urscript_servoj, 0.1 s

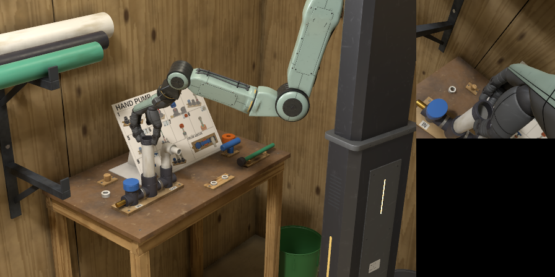R joints -49 6 102 -19 -77 31, 467 372 996, 0 1 -100, 96 30 0, 35, tips 19 29 149, 31 83 150, 8 83 150, -14 51 68. Torso joints 835. Base. Camera -1163 1301 1801, 75 -53 -40, -58 -81 0
servoj([-0.8547, 0.1125, 1.7884, -0.3295, -1.3385, 0.5385])
rq_move(178)
set_thumb([0.019, 0.029, 0.149])
set_index([0.031, 0.083, 0.150])
set_middle([0.008, 0.083, 0.150])
set_ring([-0.014, 0.051, 0.068])
set_torso([0.835])
set_base([0.000, 0.000, 0.0000])

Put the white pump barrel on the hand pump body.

servoj([-0.9263, 0.1617, 1.7243, -0.4995, -1.4678, 0.8586])
rq_move(210)
set_thumb([0.023, 0.058, 0.140])
set_index([0.029, 0.069, 0.146])
set_middle([0.008, 0.069, 0.145])
set_base([0.000, 0.000, 0.0001])
